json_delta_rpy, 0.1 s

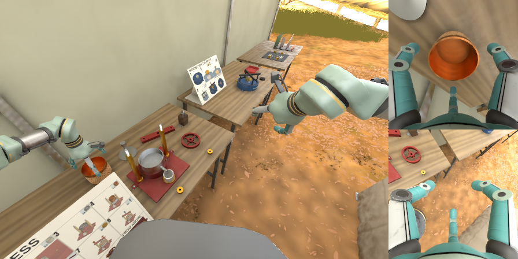R 530 -204 420, 67 2 -74, 0 -100 -2, 80, tips 0 -48 147, 41 24 147, -41 24 147. L 475 543 104, 0 0 -100, -65 -76 0, 138, tips 0 77 147, 66 -38 147, -67 -38 147. Base. Head 6 44. Camera 108 10 737, 72 7 -69, 10 -100 0

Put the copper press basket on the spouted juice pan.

{"left": {"position": {"x": 0.3, "y": 0.0, "z": -6.9}}}
